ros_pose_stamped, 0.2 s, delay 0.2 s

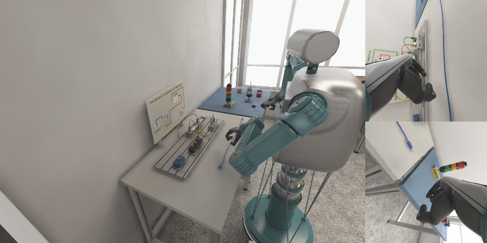R 222 -502 916, -2 -46 -89, 100 -9 3, 13, tips 17 27 106, 17 67 108, 7 43 74. L 374 81 924, 38 37 -85, -72 69 -2, 13, tips 18 -27 107, 18 -66 108, 6 -44 74. Base. Camera 140 937 1589, 48 -73 -49, -86 -50 -9
right_pose: {position: {x: 0.2215, y: -0.5019, z: 0.9157}, orientation: {x: 0.719, y: 0.654, z: -0.166, w: 0.169}}
right_gripper: {position: 0.0129}
right_thumb: {thumb_x: 0.0173, thumb_y: 0.0272, thumb_z: 0.1062}
right_index: {index_x: 0.0172, index_y: 0.0671, index_z: 0.1078}
right_middle: {middle_x: 0.0066, middle_y: 0.0430, middle_z: 0.0742}
left_pose: {position: {x: 0.3738, y: 0.0808, z: 0.9240}, orientation: {x: -0.379, y: 0.883, z: 0.098, w: 0.258}}
left_gripper: {position: 0.0130}
left_thumb: {thumb_x: 0.0178, thumb_y: -0.0271, thumb_z: 0.1065}
left_index: {index_x: 0.0175, index_y: -0.0665, index_z: 0.1079}
left_middle: {middle_x: 0.0060, middle_y: -0.0437, middle_z: 0.0740}
base: {forward: 0.0000, left: 0.0000, turn_left: 0.000}

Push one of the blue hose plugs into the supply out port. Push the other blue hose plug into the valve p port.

right_pose: {position: {x: 0.2120, y: -0.4986, z: 0.9063}, orientation: {x: 0.709, y: 0.648, z: -0.206, w: 0.191}}
right_thumb: {thumb_x: 0.0178, thumb_y: 0.0268, thumb_z: 0.1063}
right_index: {index_x: 0.0172, index_y: 0.0679, index_z: 0.1078}
right_middle: {middle_x: 0.0066, middle_y: 0.0433, middle_z: 0.0738}
left_pose: {position: {x: 0.3732, y: 0.0814, z: 0.9088}, orientation: {x: -0.364, y: 0.886, z: 0.107, w: 0.265}}
left_gripper: {position: 0.0131}
left_thumb: {thumb_x: 0.0178, thumb_y: -0.0271, thumb_z: 0.1064}
left_index: {index_x: 0.0172, index_y: -0.0659, index_z: 0.1076}
left_middle: {middle_x: 0.0063, middle_y: -0.0436, middle_z: 0.0743}
base: {forward: 0.0002, left: 0.0000, turn_left: 0.000}
